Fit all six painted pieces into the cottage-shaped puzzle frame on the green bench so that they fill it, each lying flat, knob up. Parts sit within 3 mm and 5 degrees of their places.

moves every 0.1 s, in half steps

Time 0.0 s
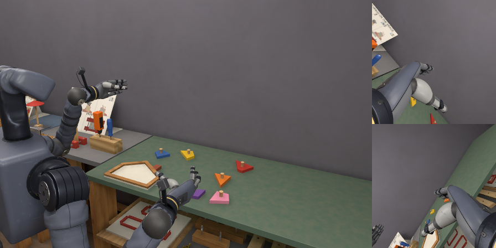C518 R495609467471488595595502530096t515488623i521606624m504606625r487607622l472604602e436677398 L435562586598498521521502402096t515512623i521394624m504394625r487393622l472396602e358632574

hold
R500496500 L500496500
R500488500e500488500 L500488500e500488500
R500478500e498476500 L500478500e498478500
R500466500e496466501 L500468500e498468498
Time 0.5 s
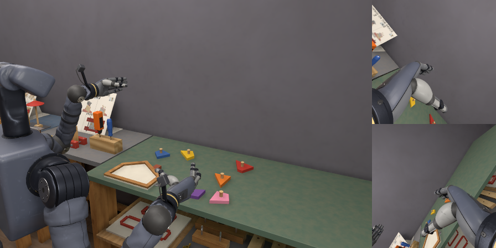C518 R495605467471488595595502530096t515488623i521606624m504606625r487607622l472604602e436674398 L435559586598498521521502402096t515512623i521394624m504394625r487393622l472396602e358630574

R500458500e500458500 L498458500e502458500
R500448500e508454498 L500448500e504450501
R500448498e510454498 L500446498e507448503
R500454498e504458499 L500454498e502454502
R500458500e500458500 L500458500e500458500
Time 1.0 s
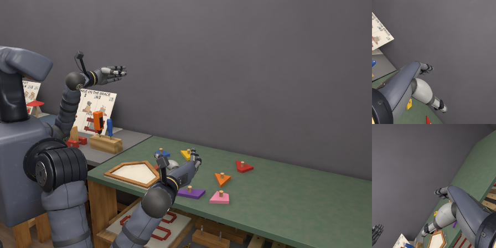C518 R495592466471488595595502530096t515488623i521606624m504606625r487607622l472604602e437663398 L435546585598499521521502402096t515512623i521394624m504394625r487393622l472396602e359617575

R498458502e500458500 L500458500e500458500
R498456500e502458500 L500458500e502458500
R500460500e500460500 L500460500e500460500
R500460500e500460500 L500458500e500460500
R500462500e498460500 L500460500e498460500
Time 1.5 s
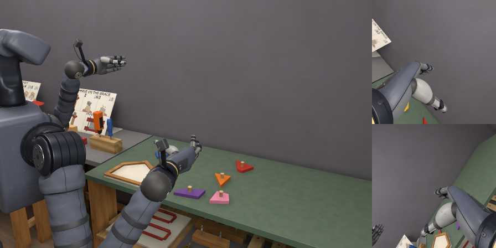C518 R495581467471488595595502530096t515488623i521606624m504606625r487607622l472604602e438651398 L435534586598498521521503402096t515512623i521394624m504394625r487393622l472396602e359606575

R500460500e498460500 L498460500e500460500
R500460500e500458500 L498460500e500460500
R500458500e500460500 L500460498e500460500
R500460500e498460500 L500462498e500460500
R500462498e498460500 L500460500e500460500
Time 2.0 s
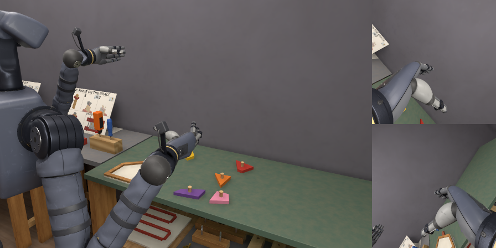C518 R495570467471488595595502530096t515488623i521606624m504606625r487607622l472604602e438640398 L435524585598498521521502402096t515512623i521394624m504394625r487393622l472396602e359595575

R500460498e498460500 L500458502e500460500
R500458500e500458500 L500458500e500460500
R500462500e496458501 L500462500e498462498
R500470500e488462502 L500470500e493468497
R500480500e489472504 L500480500e493478497
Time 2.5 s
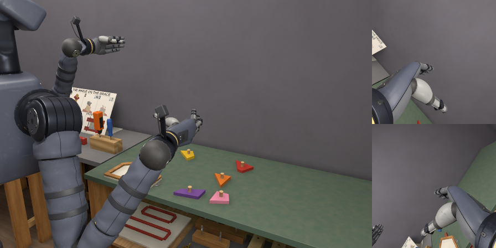C518 R495561466471488595595502530096t515488623i521606624m504606625r487607622l472604602e436629398 L435514586598498521521503402096t515512623i521394624m504394625r487393622l472396602e358585574

R498490500e494488503 Le496490499
Re500498500 L500498500
hold
R502498500
hold
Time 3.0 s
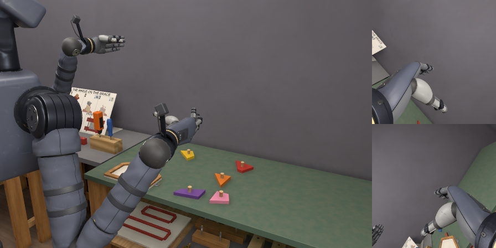C518 R495560467471488595595502530096t515488623i521606624m504606625r487607622l472604602e436628398 L435513586598498521521503402096t515512623i521394624m504394625r487393622l472396602e358584574

hold
B501500497
B503500490
B506500482
B509500474
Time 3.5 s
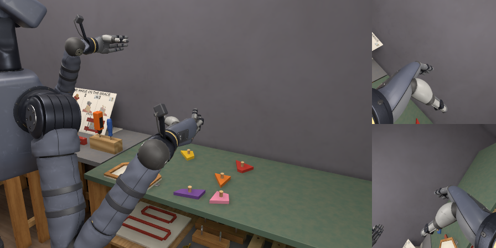C518 R496560463474488596596502526096t515488623i521606624m504606625r487607622l472604602e435628398 L440513584598498517517502402096t515512623i521394624m504394625r487393622l472396602e362583576

B512500467
R502500500 L504500499 B514499460
B516499453
R502500498 B518499448
B521499442
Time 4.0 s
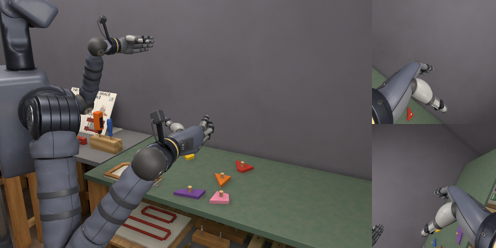C518 R504560447491488599600502509096t515488623i521606624m504606625r487607622l472604602e432628393 L469513576600498501501502400096t515512623i521394624m504394625r487393622l472396602e388583581

L504500499 B523499436
B524498431
B525498427
R499500496 B527498425
B528498423
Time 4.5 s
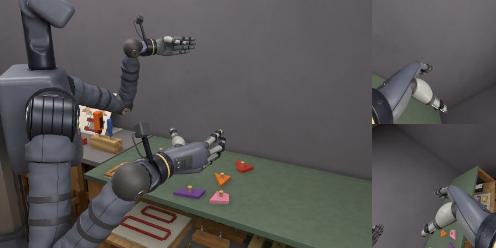C518 R509560420518488598598502482096t515488623i521606624m504606625r487607622l472604602e426628387 L510513553596498474474503404096t515512623i521394624m504394625r487393622l472396602e432583580

B528498419
B529498417
B530497416
B530497416
B529497418
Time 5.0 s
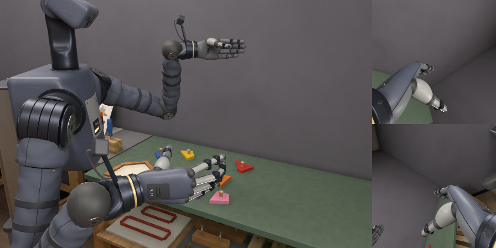C518 R505560388547488587588502452096t515488623i521606624m504606625r487607622l472604602e416628383 L549513514583498445445502417096t515512623i521394624m504394625r487393622l472396602e482583564

B528498420
B528498421
B527498423
B526498425
B525498430
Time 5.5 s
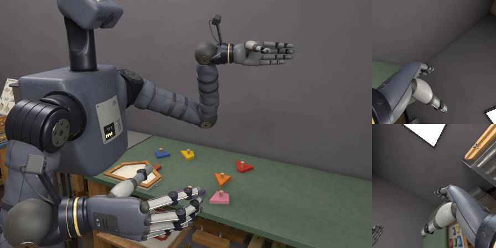C518 R493560360571488570570502429096t515488623i521606624m504606625r487607622l472604602e406628382 L571513469564498423423502436096t515512623i521394624m504394625r487393622l472396602e522583535

B523498435
B521498440
B519498445
B517498452
R500500502 L498500502 B515499459
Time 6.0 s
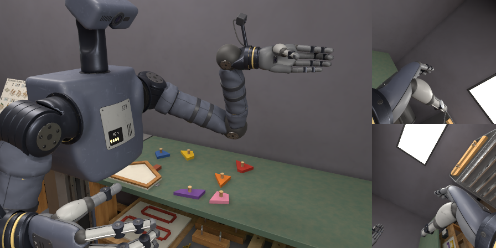C518 R480560343584488553554502416096t515488623i521606624m504606625r487607622l472604602e399628383 L579513433546498411411502454096t515512623i521394624m504394625r487393622l472396602e546583507

B512499466
B510499471
L499498504 B507499478
B504499486
R500498502 L499498504
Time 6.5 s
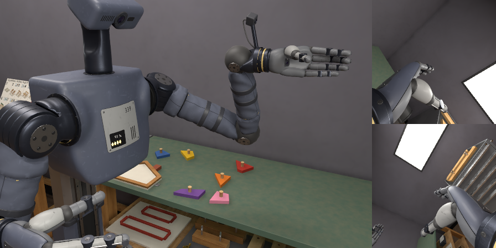C518 R474560338588488547547502412096t515488623i521606624m504606625r487607622l472604602e396628384 L580513419539499408408502461096t515512623i521394624m504394625r487393622l472396602e554583493

B501499499
B500499505
B500499511
B500499517
B500499522
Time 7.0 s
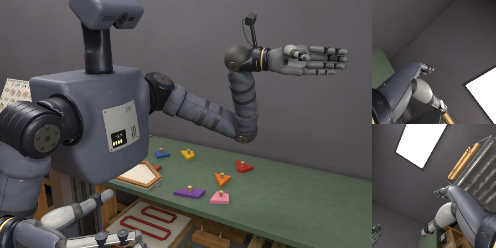C518 R479560340586488550550502414096t515488623i521606624m504606625r487607622l472604602e399628382 L581513425543498410410503457096t515512623i521394624m504394625r487393622l472396602e554583497

R502500502 L500500502 B500499528
B500499532
B500499537
L500500502 B500499541
B500499546
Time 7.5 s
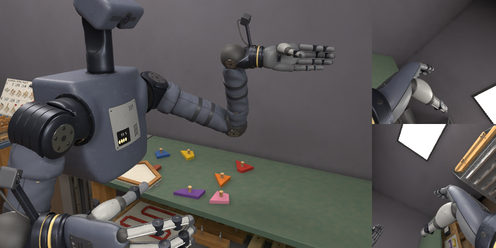C518 R495560347578488561562502421096t515488623i521606624m504606625r487607622l472604602e408628379 L584513446554498416416502446096t515512623i521394624m504394625r487393622l472396602e547583512

B500499550
B500499554
B501499558
L500500502 B501499562
R502500502 L500500502 B501499566
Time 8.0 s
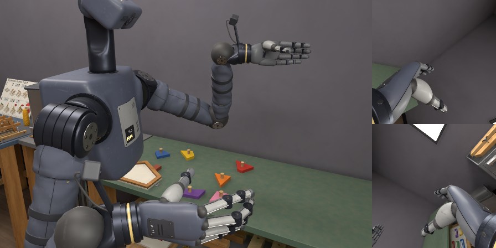C518 R517560363563488576577502436096t515488623i521606624m504606625r487607622l472604602e425628375 L583513479571498430430503429096t515512623i521394624m504394625r487393622l472396602e534584534

B500499569
B501499572
B501499574
B501499577
L500500500 B501499580
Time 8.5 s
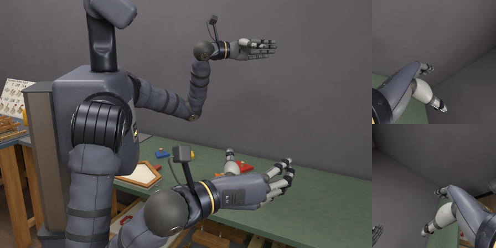C518 R540560390540488591592502460096t515488623i521606624m504606625r487607622l472604602e448628376 L571513519588498452452503412096t515512623i521394624m504394625r487393622l472396602e509584559

B501499582
B501499584
B501499584
B501499585
B501499587
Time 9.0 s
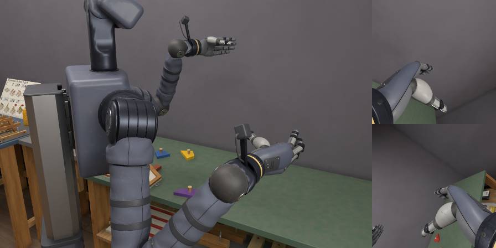C518 R556560426509488599600502491096t515488623i521606624m504606625r487607622l472604602e472628384 L545513559598498482482502402096t515512623i521394624m504394625r487393622l472396602e473584577

B501499587
B501498587
B501498587
B502498587
B502498586
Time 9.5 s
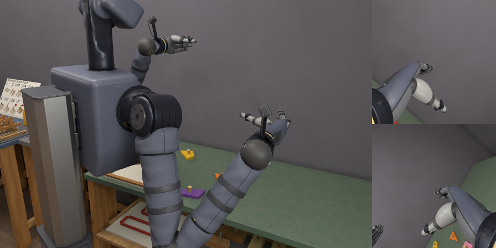C518 R559560467477488597597502524096t515488623i521606624m504606625r487607622l472604602e494628401 L506513590599498515515502401096t515512623i521394624m504394625r487393622l472396602e432584583

B502498585
B501498584
B502498582
B502498580
B502498578
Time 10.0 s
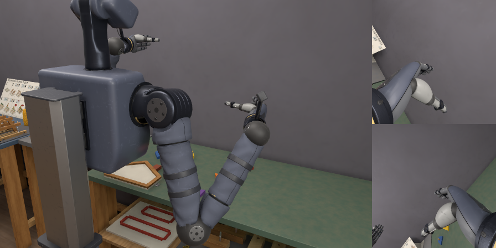C518 R550560505448488585585502552096t515488623i521606624m504606625r487607622l472604602e508628422 L461513605590498544544502410096t515512623i521394624m504394625r487393622l472396602e394584577

B502497576
B502497572
B501497570
B501497567
B501497563
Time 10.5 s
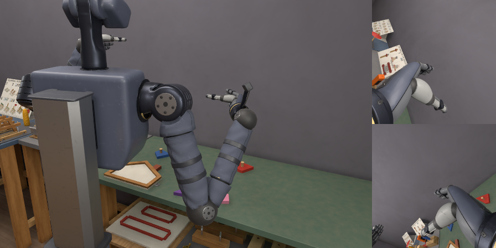C518 R533560534428488568569502573096t515488623i521606624m504606625r487607622l472604602e515628443 L422513607575498566566502425096t515512623i521394624m504394625r487393622l472396602e363584562

B501497559
R502500500 L502500500 B501497555
L502500500 B501497551
B500497547
B500497542
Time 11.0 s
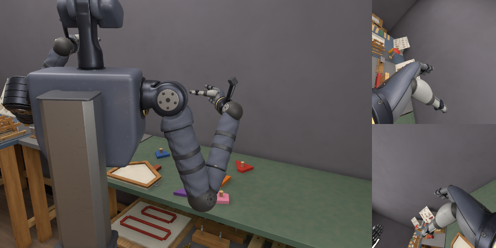C518 R516560552416488553553502585096t515488623i521606624m504606625r487607622l472604602e516628460 L393513602560498580580502440096t515512623i521394624m504394625r487393622l472396602e343584545

R502500498 B500497537
B500497533
L502500502 B500497528
B500497523
B500497518
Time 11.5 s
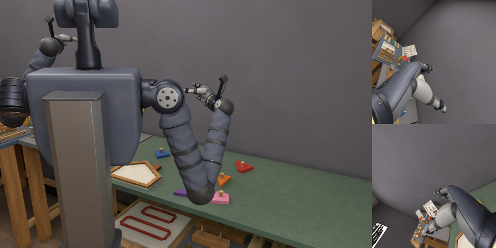C518 R506560561411488543544502590096t515488623i521606624m504606625r487607622l472604602e515628470 L377513597551498586586502449096t515512623i521394624m504394625r487393622l472396602e334584534

R502500498 L502500500 B500497513
B499497508
hold
hold
hold
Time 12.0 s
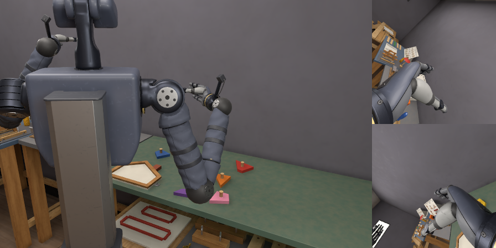C518 R504560562410488542542502591096t515488623i521606624m504606625r487607622l472604602e515628472 L375513596550498587587503450096t515512623i521394624m504394625r487393622l472396602e332584531

hold
hold
hold
hold
B500500500
Ri499500500m500491500r500498500
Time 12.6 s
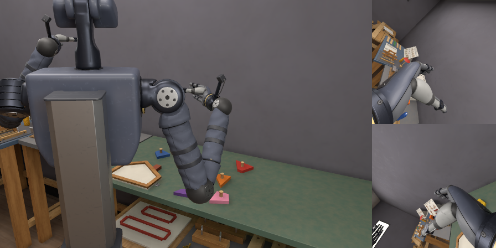C518 R504560562410488542542502591096t515488623i521606624m504606625r487607622l472604602e515628472 L375513596550498587587503450096t515512623i521394624m504394625r487393622l472396602e332584532

Ri497500500m500470494r500475500l501490505
Ri495500500m501447474r501445484l504460505
Ri495500500m502449453r502440459l507438484
Rm502469457r503461446l506447457
Rr501487461l503474456
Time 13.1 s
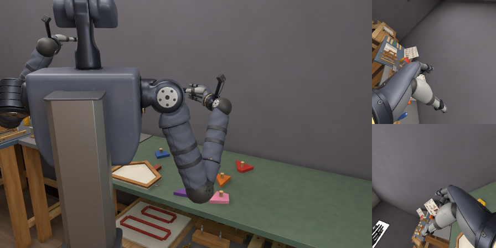C518 R504560562410488542542502591072t515488623i516605624m506545583r489541584l478542589e515628472 L375513596550498587587503450096t515512623i521394624m504394625r487393622l472396602e332584532

Rr501499483l500497472
Rm500500498r500500496l500501493
Rm500500499l501500498
Rr500500499l501500498
hold
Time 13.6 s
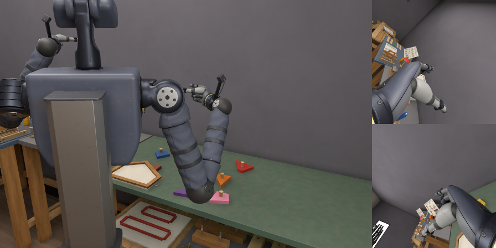C518 R504560562410488542542502591072t515488623i515605624m506544575r490540566l479538561e515628472 L375513596550498587587502450096t515512623i521394624m504394625r487393622l472396602e332584532

hold
hold
hold
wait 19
R512516498489502498500t500506502i500488502
R526536497477506496500t500512502i500483502
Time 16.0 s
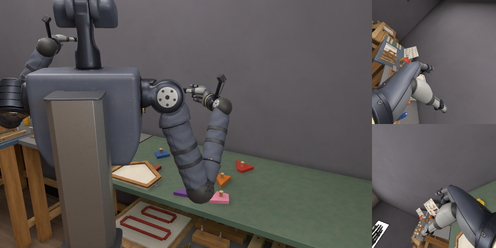C518 R505561562410490543542505590070t515489623i515603624m506544575r490540566l479539560e516627471 L375513596550498587587502450096t515512623i521394624m504394625r487393622l472396602e332584532

R537556493464510495500t500511501i500484501
R547570489456512492500t500511500i500489500
R553586481447516490500t500509500i500489500
R559596476440520487500t500510500i500488500
R555602471438524486500t500511500i500489500
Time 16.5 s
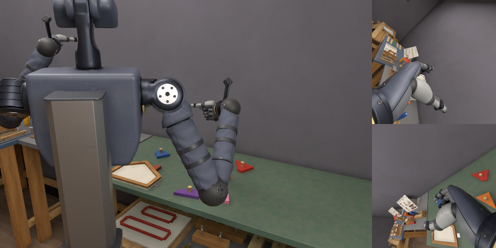C518 R518583558417517553555538574041t515506625i515580626m506544575r490540566l479539560e525620457 L375513596550498587587503450096t515512623i521394624m504394625r487393622l472396602e332584532

R551604468438528484500t500509500i500495500e530466453
R546604465442530483500t500509500i500496500
R542604463443532481500t500509500
R537606460447536478500t500505499i500490498m500500499r500500499l500501499
R533608461450538475500t500502500i500499500m500500499r499500500
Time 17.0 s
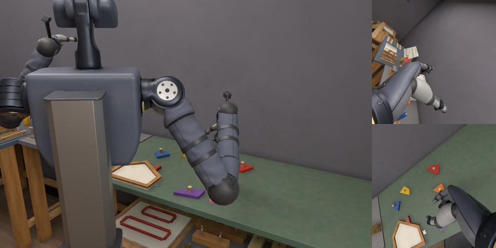C518 R531613548439559554578555528023t515520625i515571625m506543574r490540566l479539560e531612446 L375513596550498587587503450096t515512623i521394624m504394625r487393622l472396602e332584532

R529610462455542470500t500506499i500494499r500500499
R525610462461544467500t500502500i500504501m500500501r500500501
R523610461468546461500
R523610459473546454500e469518496
R517598460481538453500e469516496
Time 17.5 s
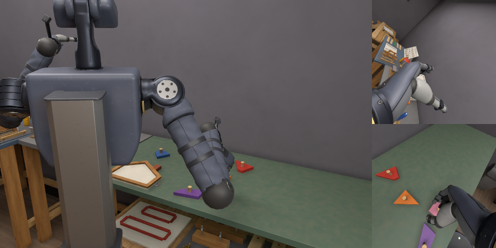C518 R541644537485588545593528476020t515522624i515572626m506543575r490540566l479540559e526614443 L375513596550498587587502450096t515512623i521394624m504394625r487393622l472396602e332584532

R512582465487530454500e467518498
R507562472490520461500
R502542481494510471500
R502520489497504484500
R499506496
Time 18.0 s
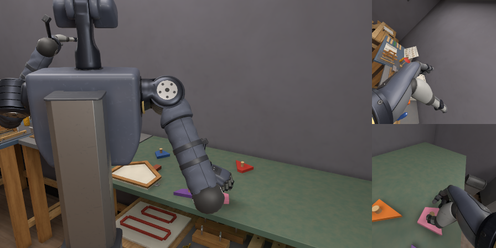C518 R544659530520591538592497460021t515522624i515572626m506543575r490540566l479540559e519617442 L375513596550498587587502450096t515512623i521394624m504394625r487393622l472396602e332584532

hold
R500500500
R500500500t500504500i500495500
R491504498t500505500i500494500
R485512495i500494500
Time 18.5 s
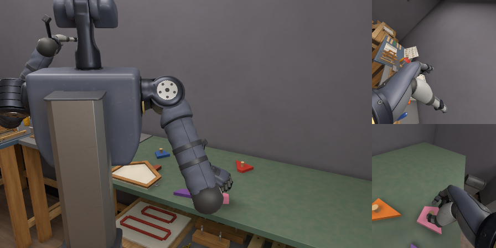C518 R542660530520591537591497460015t515526624i516568626m506543575r490540566l479540559e518617442 L375513596550498587587503450096t515512623i521394624m504394625r487393622l472396602e332584532

R489522496t500504500i500494500
R496530499t500504500i500494500
R500526500t500504500i500494500
R500518500t499504500i500493500e502498500
Rt500504500i501493500
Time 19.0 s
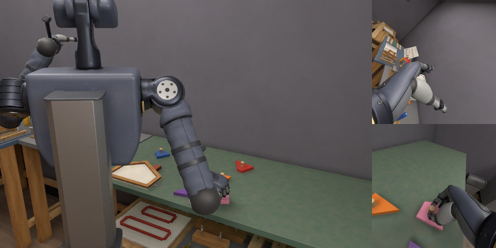C518 R542666530520591537591497460005t515531624i516559626m506543575r490540566l479540559e517618442 L375513596550498587587502450096t515512623i521394624m504394625r487393622l472396602e332584532

Rt500504500i501493500
Rt500502499i501495498
Rt500507498i501492497m500500498r500500498l500500499
Rt501512496i502488495m500500497r500500497l500500497
Rt501513496m500500497
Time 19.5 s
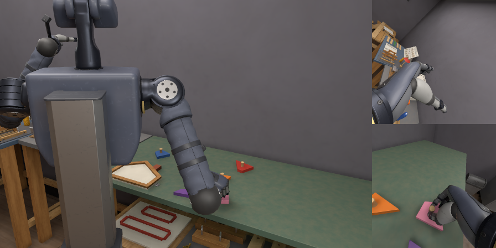C518 R541666529519591537591497460003t515532624i516557626m506543572r490540564l478540557e517617442 L375513596550498587587502450096t515512623i521394624m504394625r487393622l472396602e332584532

Ri502488496m500500497r500500497
Rm500500497r500500497l501501498
R500496500m500500497l501501498
R498478502500498500500m500500497r500500497l501501498
R493458507500494500500
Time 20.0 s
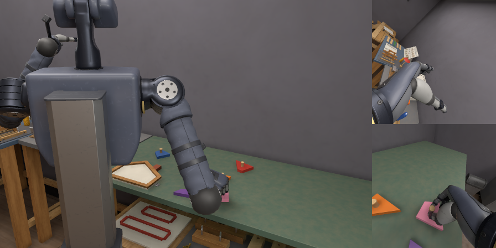C518 R541663530519591538592497461003t515532624i516557626m506544568r490540560l479541554e517617442 L375513596550498587587503450096t515512623i521394624m504394625r487393622l472396602e332584532

R484442521500480500500m500500497r500501497l500500498e525492505
R473438538500466500500e541486510
R460448555500452500500m500500497r500501498l500500498e550482517
R449464565500440500500e556480524
R446478566500434500500m500501497r500501498l500501499e560476525
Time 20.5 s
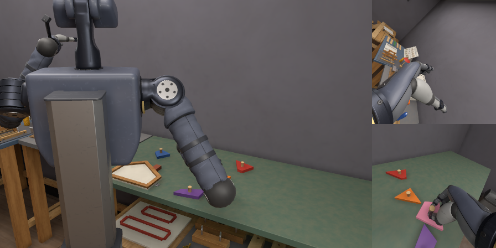C518 R530650543503591542600497501003t515532624i516557626m506544565r490541557l479541552e528614445 L375513596550498587587503450096t515512623i521394624m504394625r487393622l472396602e332584532

R443486564500434500500e560472527
R442492560502434500500e559468531
R444496556502434502500t502512497r499502499l500500499e562464535
R443500552500434502500e561462541
R443500550500434502500e559460550
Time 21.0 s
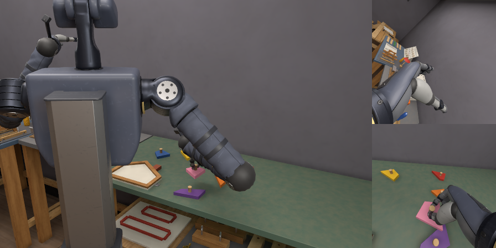C518 R514648558478591536581496558004t515532624i516557626m506545563r490543556l478542551e544606455 L375513596550498587587503450096t515512623i521394624m504394625r487393622l472396602e332584532

R442502546500434502500e557456554
R441504544500434502500e555454565
R439504541500434502500
R438504537500434500500
R437504533500434500500
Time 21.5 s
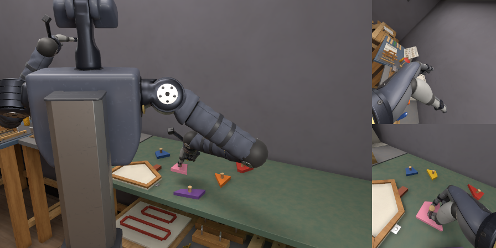C518 R497649568462591516533497594004t516532624i516557626m506545563r490543556l478541551e557595473 L375513596550498587587502450096t515512623i521394624m504394625r487393622l472396602e332584532

R438504528500434502500
R438506524500434502500
R437506521500436502500
R436506517498436502500
R436508515500434500500
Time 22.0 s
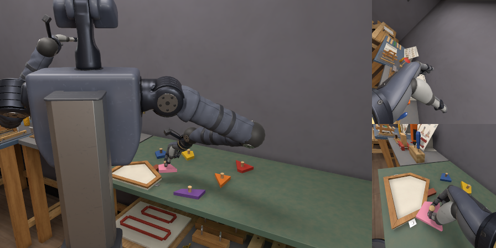C518 R479651573459591491473498596004t516532624i516557626m506545563r490543556l478541551e560587495 L375513596550498587587502450096t515512623i521394624m504394625r487393622l472396602e332584532

R433508513500434500500
R430510508500436502500
R427512502500434502500
R428512496500434502500
R433512493500440502500
